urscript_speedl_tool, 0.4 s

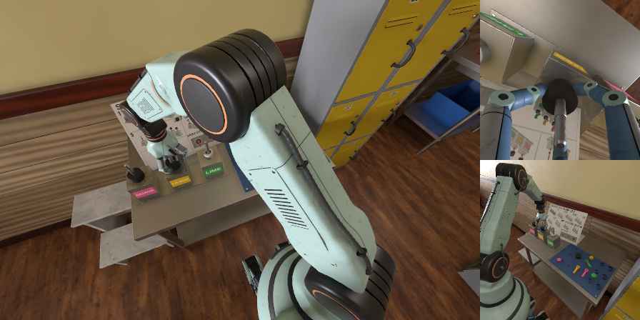R -249 571 366, 0 100 0, -94 0 -34, 43, tips 0 -29 146, 26 14 147, -25 15 146. Base. Head -21 57. Camera 703, 0 84 55, 100 0 0

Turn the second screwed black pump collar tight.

speedl(in_tool([0.000, 0.000, 0.003, 0.01, 0.00, 2.08]), a=5)
rq_move(204)
set_thumb([0.000, 0.000, 0.000])
set_index([0.000, 0.000, 0.000])
set_middle([0.000, 0.000, 0.000])
set_base([0.000, 0.000, 0.000])
set_head([0.00, 0.00])
